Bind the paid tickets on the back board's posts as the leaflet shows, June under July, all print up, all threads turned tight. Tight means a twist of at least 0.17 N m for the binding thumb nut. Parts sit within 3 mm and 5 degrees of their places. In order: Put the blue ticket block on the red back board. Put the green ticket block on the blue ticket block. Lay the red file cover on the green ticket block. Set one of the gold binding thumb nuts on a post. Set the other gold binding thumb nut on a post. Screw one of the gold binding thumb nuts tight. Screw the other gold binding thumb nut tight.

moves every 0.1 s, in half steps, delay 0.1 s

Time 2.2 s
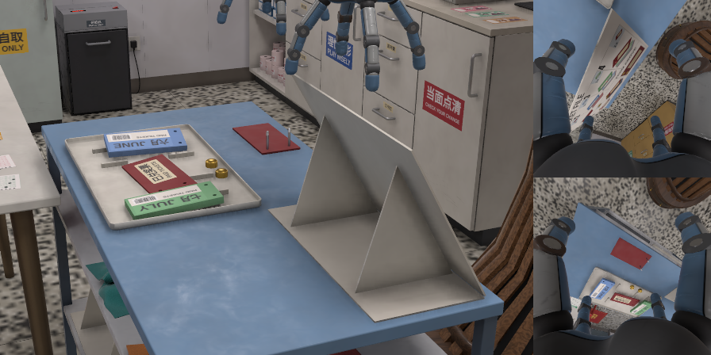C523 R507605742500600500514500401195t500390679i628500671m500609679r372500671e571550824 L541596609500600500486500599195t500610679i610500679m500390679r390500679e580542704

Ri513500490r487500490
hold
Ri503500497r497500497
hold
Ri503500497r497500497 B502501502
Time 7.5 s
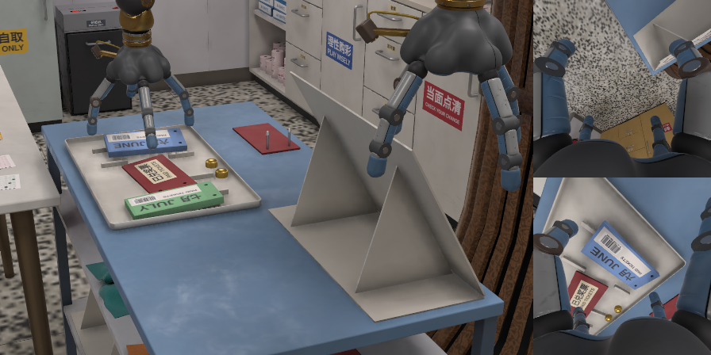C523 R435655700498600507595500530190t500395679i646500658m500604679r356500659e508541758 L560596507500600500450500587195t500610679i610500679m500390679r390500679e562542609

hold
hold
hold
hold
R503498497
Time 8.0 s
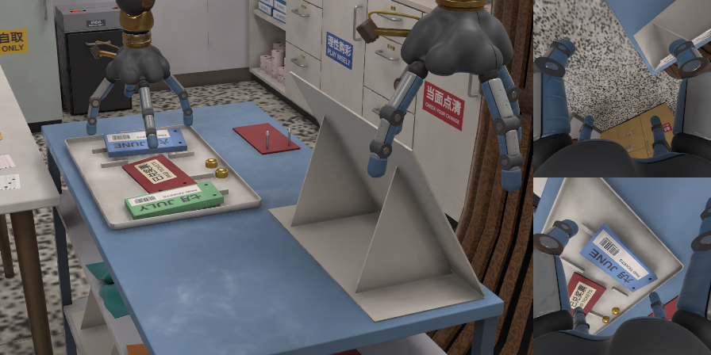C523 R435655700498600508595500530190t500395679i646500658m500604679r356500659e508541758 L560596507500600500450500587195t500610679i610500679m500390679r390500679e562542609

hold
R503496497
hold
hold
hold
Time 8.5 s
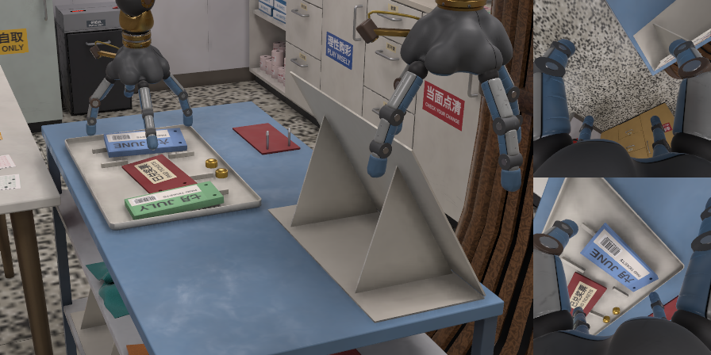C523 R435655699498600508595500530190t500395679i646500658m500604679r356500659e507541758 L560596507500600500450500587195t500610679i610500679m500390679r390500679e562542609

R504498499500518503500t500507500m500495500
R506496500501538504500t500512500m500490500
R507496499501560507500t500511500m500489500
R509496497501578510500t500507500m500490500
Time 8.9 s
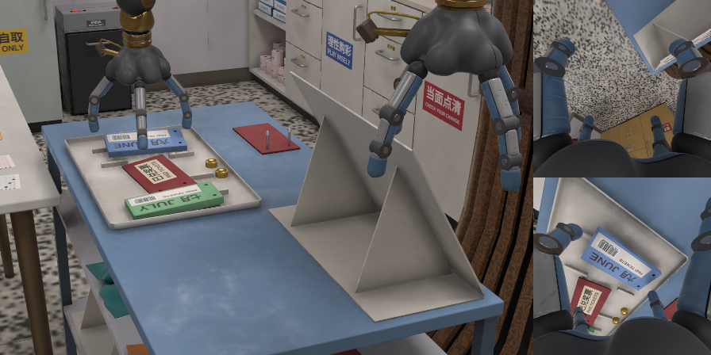C523 R435655699497600509600503503169t500406679i646500658m500595679r356500659e509543758 L560596507500600500450500587195t500610679i610500679m500390679r390500679e562542609

R510496496500586511500t500504500m500489500
R510496496500586511500t500504500m500489500e517524483
R510498499501586513500t500506500m500489500e516524482
R507498499501586513500t500507500m500489500e519526479
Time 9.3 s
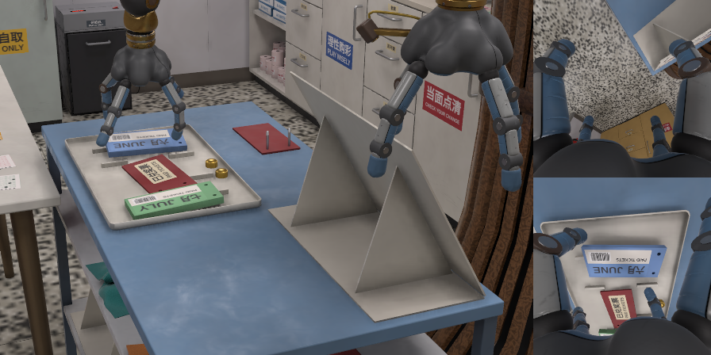C523 R436654699495599512580511440149t500413679i646500658m500582679r356500659e515550756 L560596507500600500450500587195t500610679i610500679m500390679r390500679e562542609

R509498497500582514500t500508500m500489500
R509496497498574513500t500508500m500489500
R507496499498554510500t500508500m500488500
R504498499500534506500t500508500m500488500
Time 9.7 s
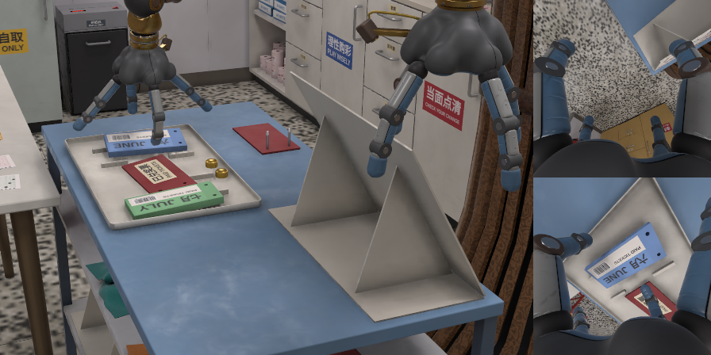C523 R437654699493599513535515408125t500423679i646500658m500568679r356500659e520556753 L560596507500600500450500587195t500610679i610500679m500390679r390500679e562542609

R504498499501516504500t500508500m500495500
Rt500509500m500496500
Rt500511500
Rt500503499m500493499r499500499
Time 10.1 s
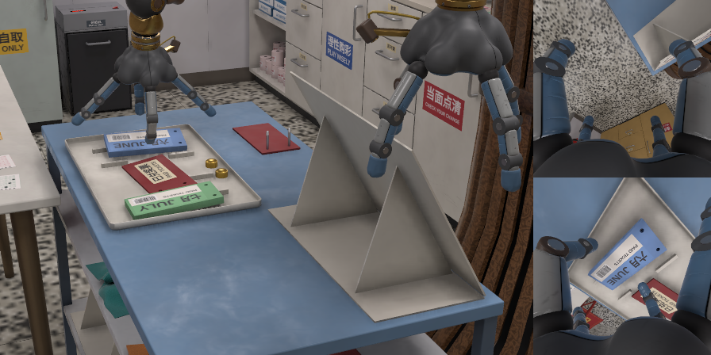C523 R437654699493599514528516405106t500435679i646500658m500561679r356500659e521557752 L560596507500600500450500587195t500610679i610500679m500390679r390500679e562542609

Rt500510498i496500503m500481496r502500501
Rt500501500i500500499m500499500r498500498
R501500499t500502501i501500499m500506501r495500496
R501512499500498497500i503500498r495500496
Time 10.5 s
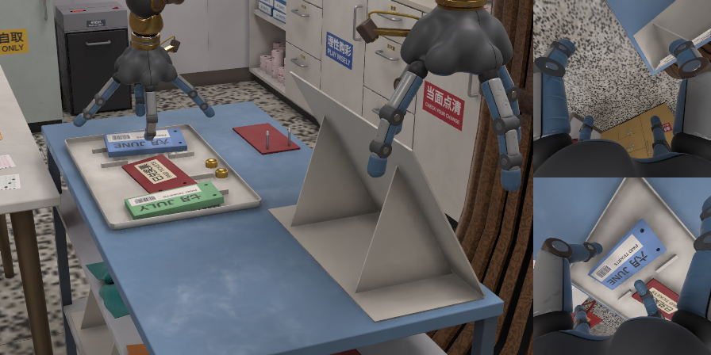C523 R437654699493599514528516405096t500439679i645500658m500555679r357500660e521557752 L560596507500600500450500587195t500610679i610500679m500390679r390500679e562542609

R501524499t500501500r497500497
R503532500m500502500
R503534500r499500499
R503524500r497500497
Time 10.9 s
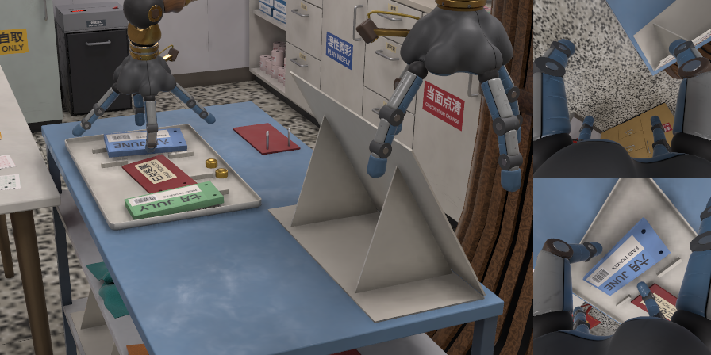C523 R437661698494599514530516406099t500440679i646500657m500559679r357500660e520557749 L560596507500600500450500587195t500610679i610500679m500390679r390500679e562542609

R503512500t500503500m500497500r497500497
R504504499t500509500m500491500
Rt500512500m499489500
Rt500510500m500489500r497500497
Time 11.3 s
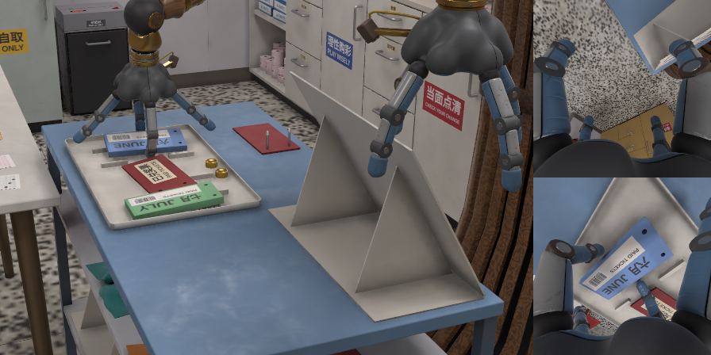C523 R437663698494599514529515406083t500449679i646500658m500552679r357500661e520557748 L560596507500600500450500587195t500610679i610500679m500390679r390500679e562542609

Rt500505499i499500501m500493499r498500498
Rt500512496i496500504m500483495r501500500
Rt500519492i492500507m500473490r504500503
Rt500520492i491500507m500472489r506500505
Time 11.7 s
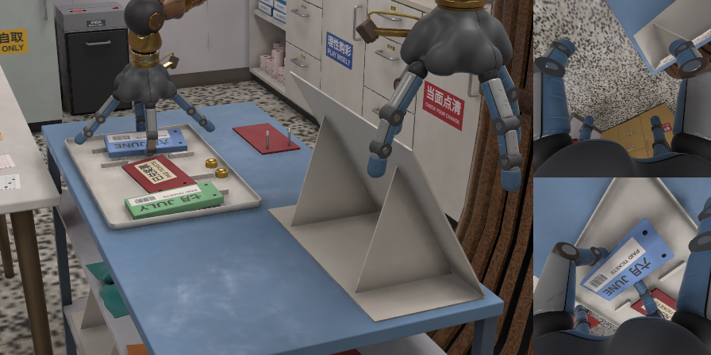C523 R437664698494599514529515406074t500454678i642500661m500547678r363500665e520557748 L560596507500600500450500587195t500610679i610500679m500390679r390500679e562542609

R503494500t500520493i492500507m500471489r505500504
R503472500i492500506r504500502e490488507
R508450503500504500500i492500505r503500502
R538438514497522503500i492500505r503500502
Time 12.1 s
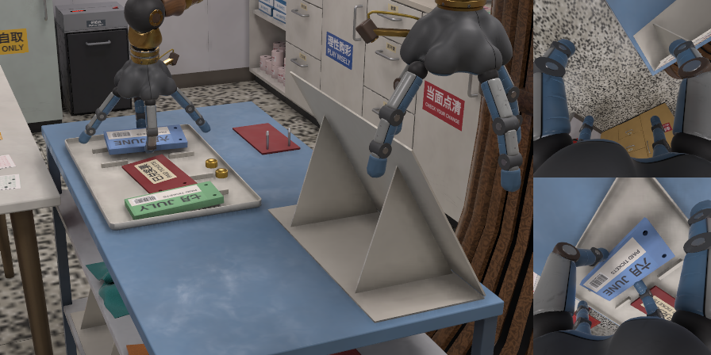C523 R438658699494599514528515405074t500454678i631500669m500547678r370500670e520557751 L560596507500600500450500587195t500610679i610500679m500390679r390500679e562542609

R569440523493542504500r506500504
R583462529490552504500i493500504r504500503
R583488529491554503500
R581502527493552501500e588542507
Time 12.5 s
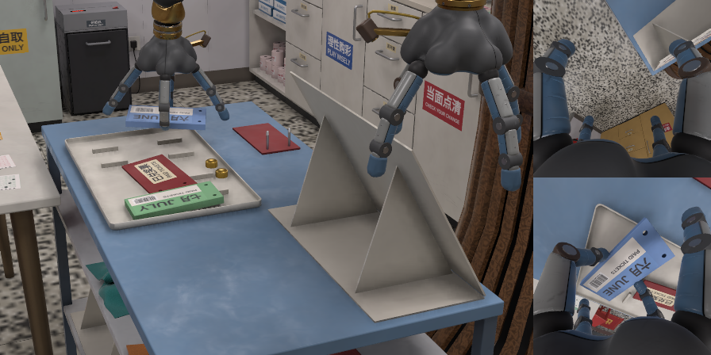C523 R453650704494599509493509401074t500454678i623500674m500547678r373500672e541567759 L561596507500600500450500587195t500610679i610500679m500390679r390500679e562542609

R579504527494552503500i497500501r498500498e575526520
R579502527493552501500e561510538
R580502529493552498500i497500501m499472489r499500499e553500549
R586502531493556498500t500519493i496500502r505500503e550490558
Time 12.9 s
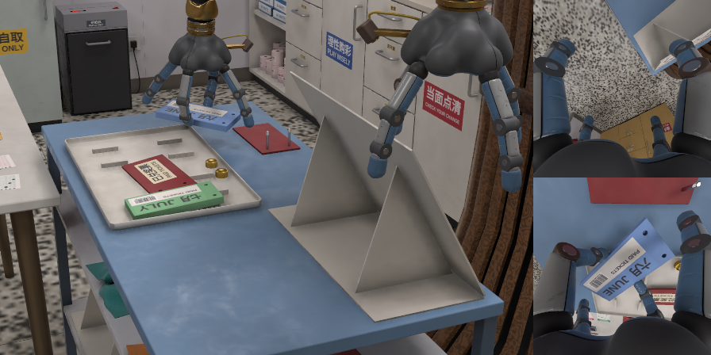C523 R470651709495600506455503411074t500454678i619500675m500547678r372500671e558571767 L560596507500600500450500587195t500610679i610500679m500390679r390500679e562542609

R591502532493558498500e550482566
R590500530492556497500e531466578
R580500529493552496500e500444589
R572502526493546496500e478430590
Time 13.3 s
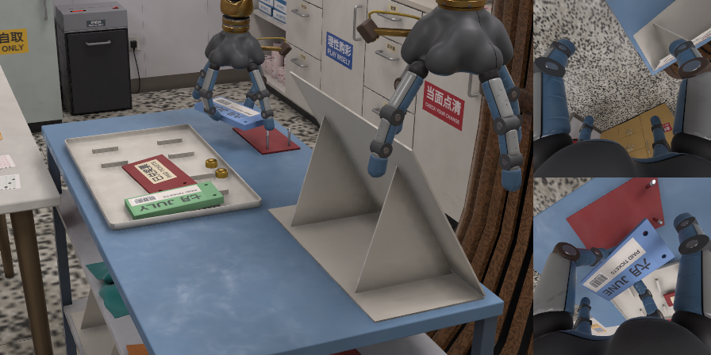C523 R489651716496600502422498438074t500454678i616500677m499547678r377500675e566563785 L560596507500600500450500587195t500610679i610500679m500390679r390500679e562542609

R566502523493540496500e476434579
R555500520494534497500e480448558
R538498514497524497500m501471489e487464535
R521498505497510497500e488482514
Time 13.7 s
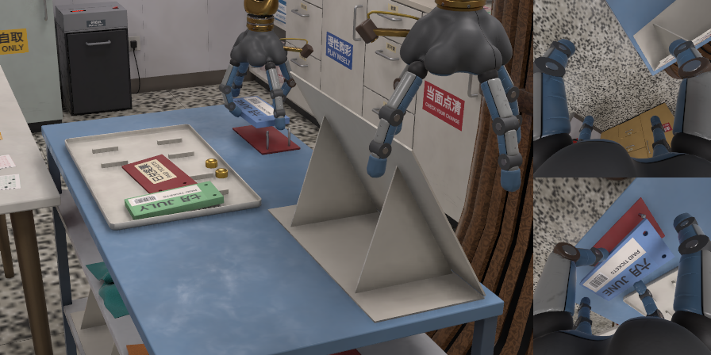C523 R500652720497600500408497460074t500454678i616500677m499547678r377500675e564552799 L560596507500600500450500587195t500610679i610500679m500390679r390500679e562542609

hold
R503498500
hold
hold
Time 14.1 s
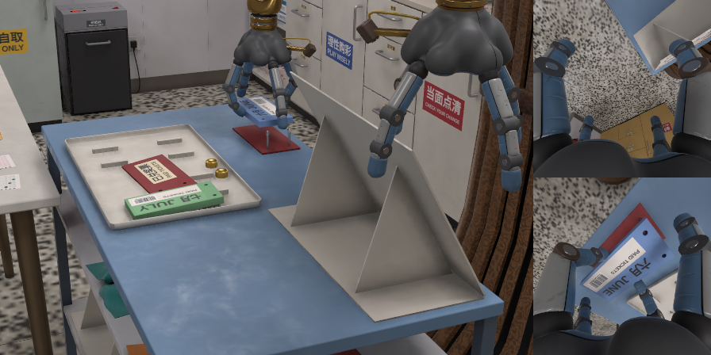C523 R500652720498600499408497460074t500454678i616500677m500547678r377500675e563551799 L560596507500600500450500587195t500610679i610500679m500390679r390500679e562542609

R511502495e490498498
R517506489e484494498
R516506490e480492500
R510506496500502500500e476490501
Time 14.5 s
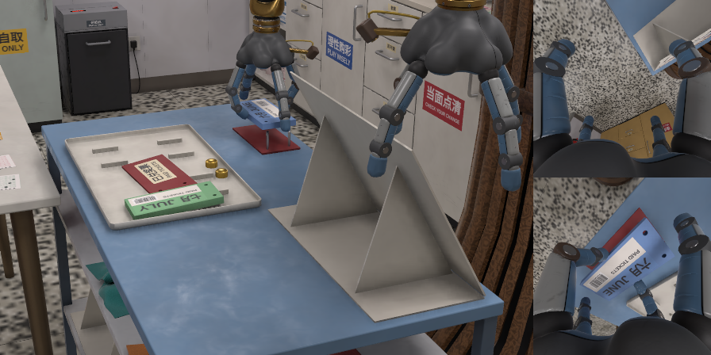C523 R503653718498600499408498460074t500454678i616500677m500547678r377500675e561549800 L560596507500600500450500587195t500610679i610500679m500390679r390500679e562542609

R506506497e474488502
R503506497e475488499
R503508500e475488499
R503508500e476490501
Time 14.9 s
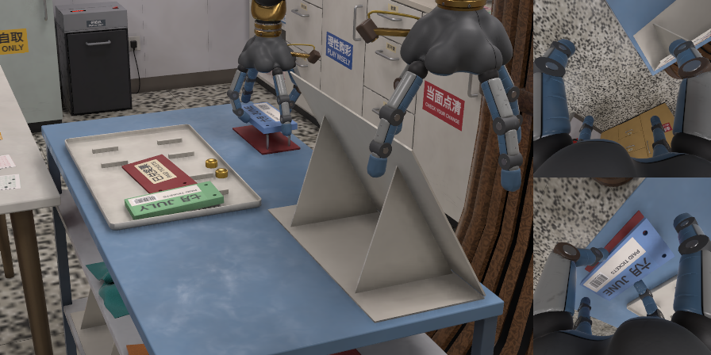C523 R503656718498600499408498461074t500454678i616500677m500547678r377500675e556546801 L560596507500600500450500587195t500610679i610500679m500390679r390500679e562542609

Re484494498
R503498500
hold
hold
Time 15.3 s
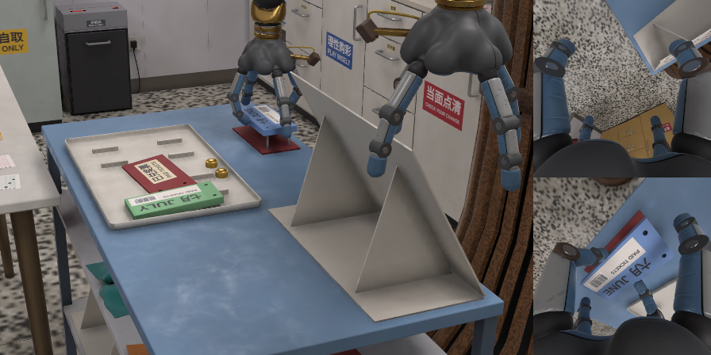C523 R503656718498600499408498461074t500454678i616500677m500547678r377500675e555545801 L560596507500600500450500587195t500610679i610500679m500390679r390500679e562542609

R503510500e486500494
R503522500e475496494
R503528500e465490492
R501528499e459486492
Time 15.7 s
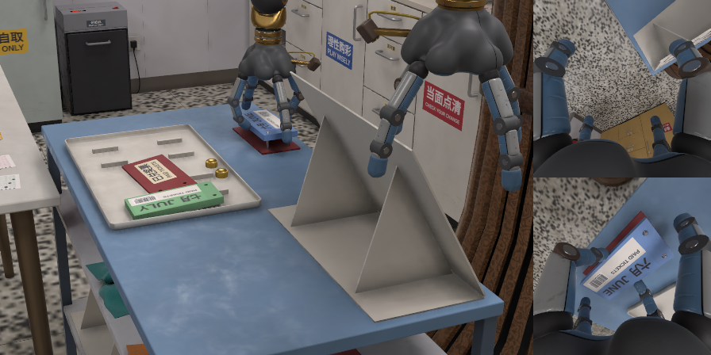C523 R503661718498600499408498461074t500454678i616500677m500547678r377500675e551544800 L560596507500600500450500587195t500610679i610500679m500390679r390500679e562542609

R501524499e463488491
R504518499t500514495m500478492e472492491
Rt500505499m500492498e483494494
R503500500t500499500m500501500
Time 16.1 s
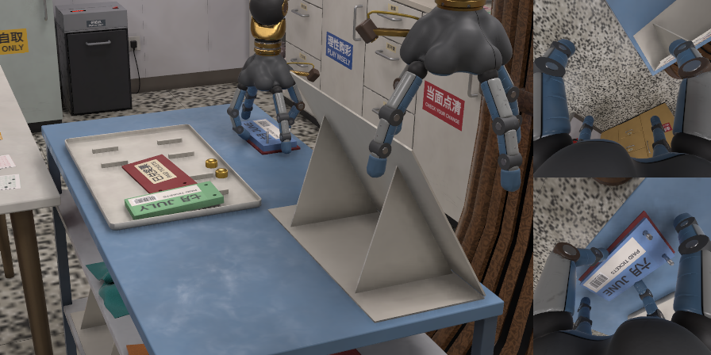C523 R503665718498600499408498461074t500454678i616500677m500548678r377500675e545542799 L560596507500600500450500587195t500610679i610500679m500390679r390500679e562542609

Rt500499500m500501500
Rt500498500m500501500
Rt500498500m500501500
Rt500493500i505500497m500505500r496500497
Rt500490500i517500491m500508500r487500492
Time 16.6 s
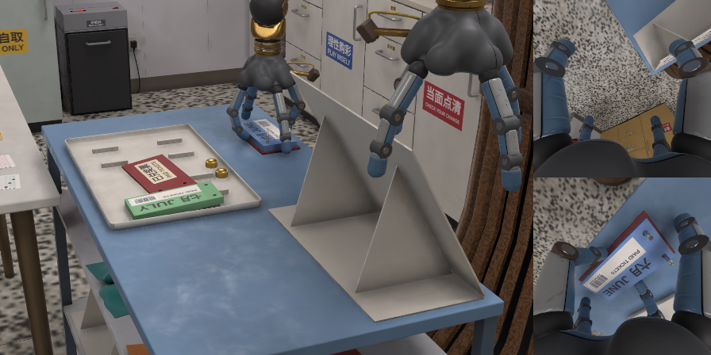C523 R503665718498600499408498461080t500451678i616500677m500550678r377500675e545542799 L560596507500600500450500587195t500610679i610500679m500390679r390500679e562542609

Rt500490500i520500488m500506500r482500488
Rt500497500i516500489
R503494500i513500490r493500494
R503476500i510500492r495500495
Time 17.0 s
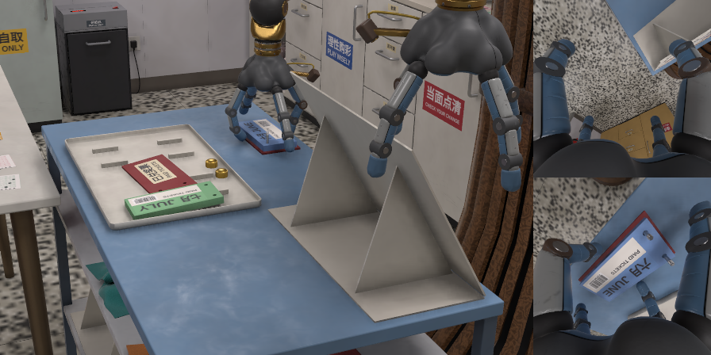C523 R503665718498600499408498461096t500442678i637500665m500557678r360500663e545542799 L560596507500600500450500587195t500610679i610500679m500390679r390500679e562542609

R503452497501498501500t500498500m500503500r495500496
R497428486501494501500i504500497r495500496
R488418470500488500500r495500496
R473446437500472497500r495500496
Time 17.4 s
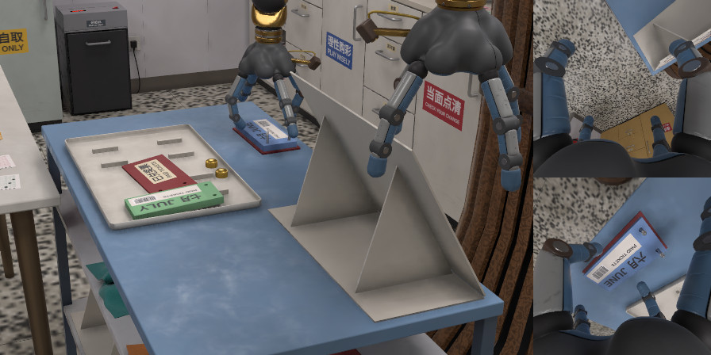C523 R502654716497600499409497458099t500440678i646500658m500559678r358500661e542536802 L560596507500600500450500587195t500610679i610500679m500390679r390500679e562542609

R459482409501458499500
R453502393501452499500
R451504391501452499500
R454504394499454499500
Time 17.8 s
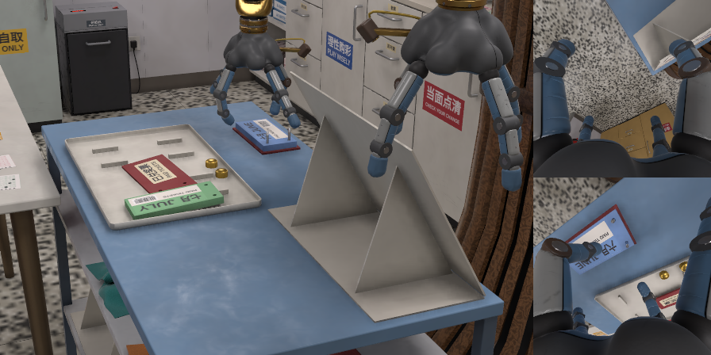C523 R492650697499600499427499432100t500440678i646500657m500560678r354500658e521536785 L560596507500600500450500587195t500610679i610500679m500390679r390500679e562542609

R455502396497454500500e419492401
R457502397497452500500
R455502396499452501500
R454502394497454500500
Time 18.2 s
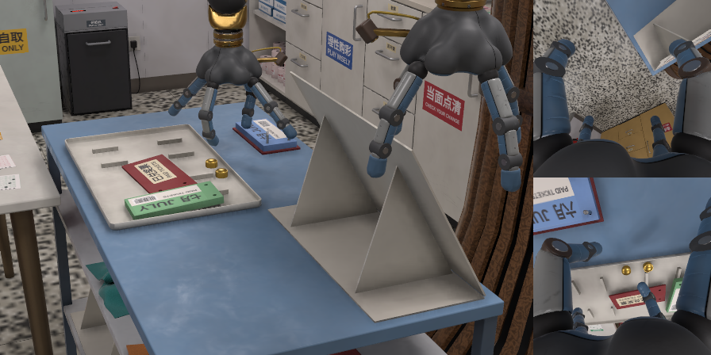C523 R482651674502600499456500410100t500440678i646500657m500560678r354500658e504535762 L560596507500600500450500587195t500610679i610500679m500390679r390500679e562542609

R454502394497454500500
R454502397497452500500e459486382
R454504397496452501500e467486379
R454502397497454503500e479490376
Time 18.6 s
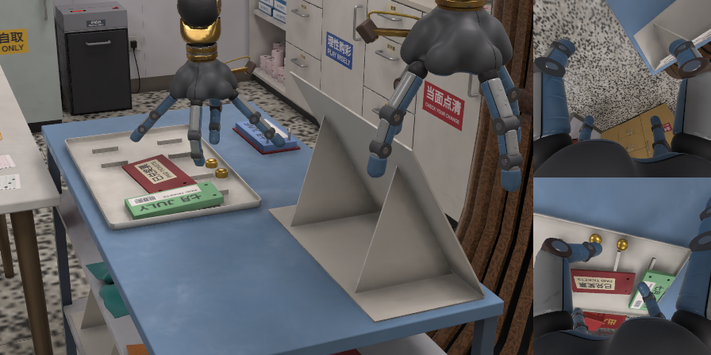C523 R471652650503600498491499400100t500440678i646500657m500560678r354500658e495532736 L560596507500600500450500587195t500610679i610500679m500390679r390500679e562542610

R455502399497454503500e490494374
R457502403496456501500e501496377
R462502414496462501500
R473500437497472503500
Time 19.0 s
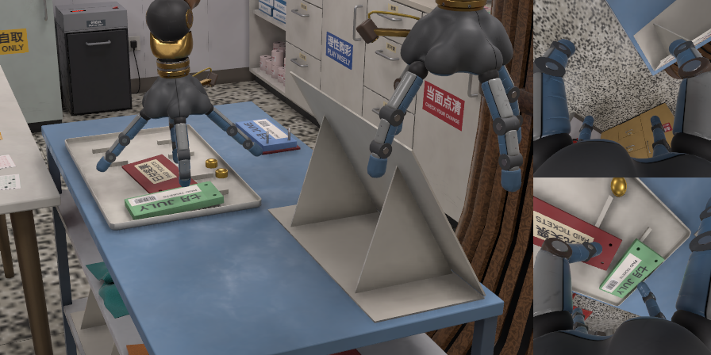C523 R461654628505600498526497403100t500440678i646500657m500560678r354500658e494530710 L560596506500600500450500587195t500610679i610500679m500390679r390500679e562542610

R484500463497484503500
R493498487499494501500
hold
hold
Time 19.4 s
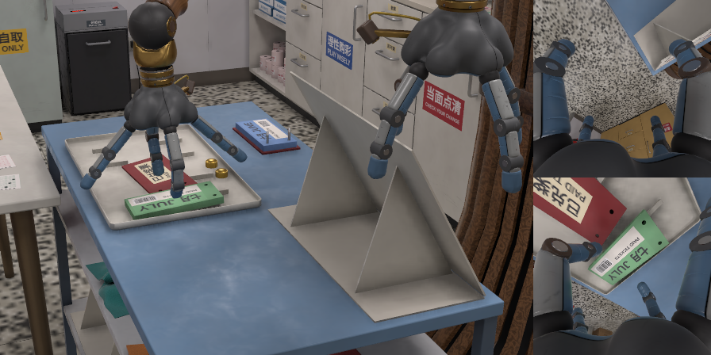C523 R457654621505600498537496407100t500440678i646500657m500560678r354500658e495531703 L560596506500600500450500587195t500610679i610500679m500390679r390500679e562542610

hold
hold
hold
R501498501
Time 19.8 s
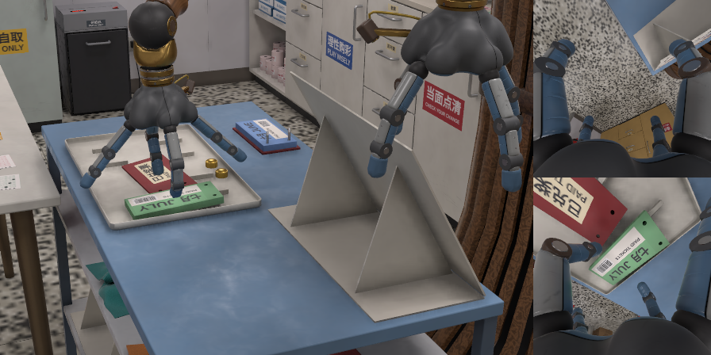C523 R457654621505600497536496407100t500440678i646500657m500560678r354500658e495531704 L560596506500600500450500587195t500610679i610500679m500390679r390500679e562542609

R500498503
R501498504
hold
hold
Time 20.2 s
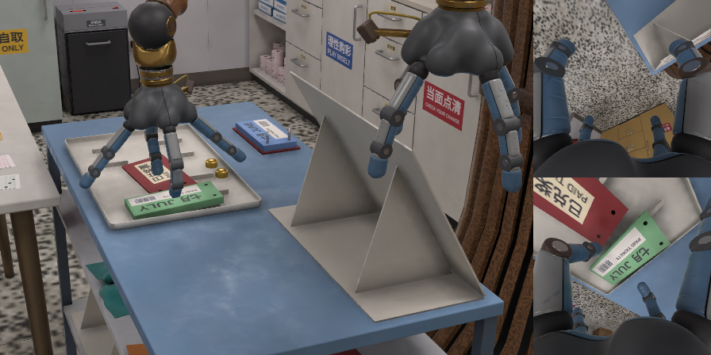C523 R457654621505600497536496407100t500440678i646500657m500560678r354500658e495531704 L560596506500600500450500587195t500610679i610500679m500390679r390500679e562542609

hold
R503498500501516501500t500494500m500506500
R506498500503536500500t500488500m500512500
R507500502504560499500t500484500m500516500e506504486
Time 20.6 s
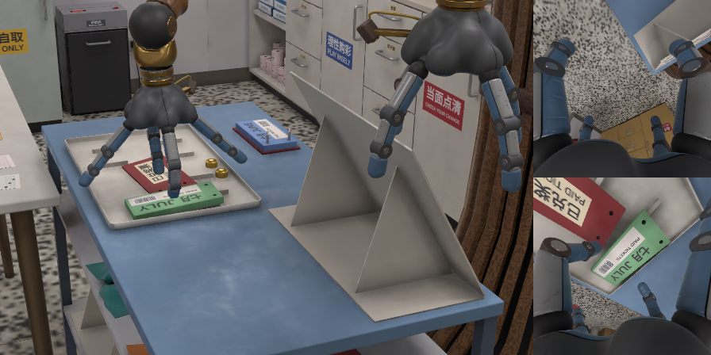C523 R457654621504600498524497403112t500434678i646500657m500565679r354500658e496531704 L560596506500600500450500587195t500610679i610500679m500390679r390500679e562542609

R508500503506578497500t500483500m500518500
R508498503507586499500t500483500m500518500
R508500503507586499500t500483500m500518500e510510485
R507500502507586499500t500484500m500518500e509506483
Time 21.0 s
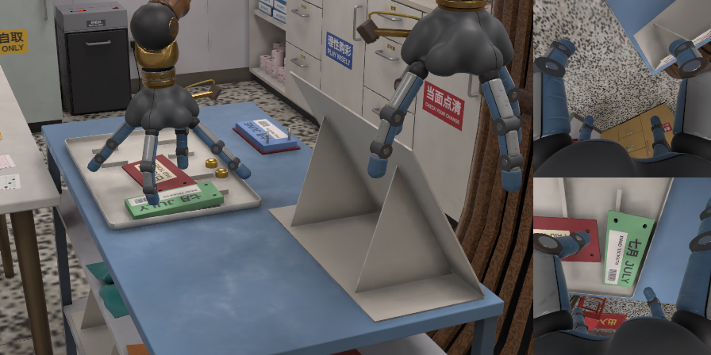C523 R458655622505600500461502408157t500411679i646500657m500588679r354500658e497533703 L560596506500600500450500587195t500610679i610500679m500390679r390500679e562542609

R507498502507586499500t500486501m500517500
R510498502507582502500t500490501
R510498502507574502500t500493500e510506485
R507500502506554500500e507502482
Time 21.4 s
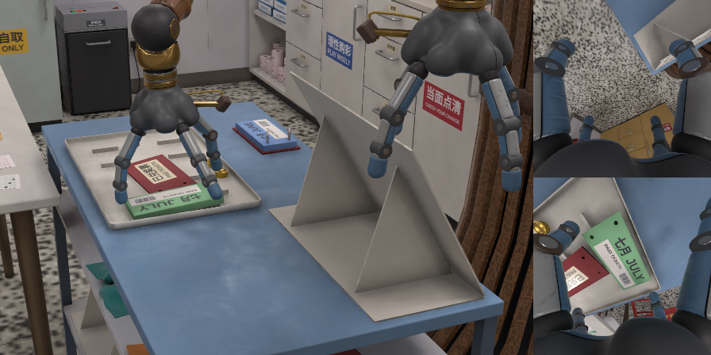C523 R460655622506600502414506449190t500395679i646500657m500605679r354500658e498535703 L560596506500600500450500587195t500610679i610500679m500390679r390500679e562542609

R504498502503532500500t500500499
R504498502500514500500
Rt500501500
R501498501500500500500
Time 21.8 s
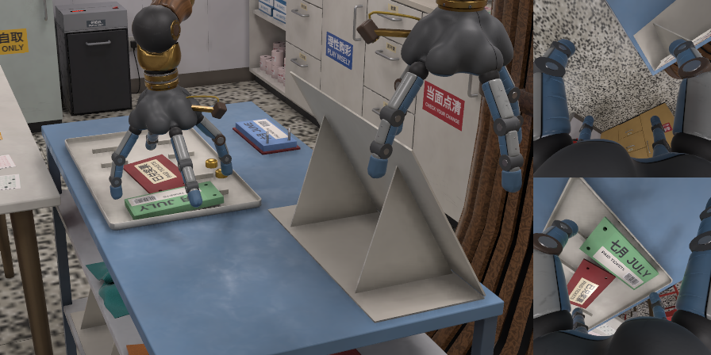C523 R460655622506600502407506463190t500395679i646500657m500605679r354500658e498535703 L560596506500600500450500587195t500610679i610500679m500390679r390500679e562542609

hold
hold
R504512502
R504526502500500503500
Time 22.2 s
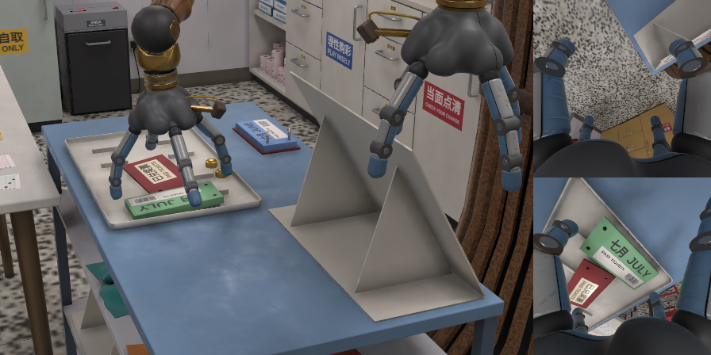C523 R460656622506600502407507463190t500395679i646500657m500605679r354500658e499536702 L560596506500600500450500587195t500610679i610500679m500390679r390500679e562542609

R504534502
R503532503
R504526502500500500500
R501514501t500503500m500497500
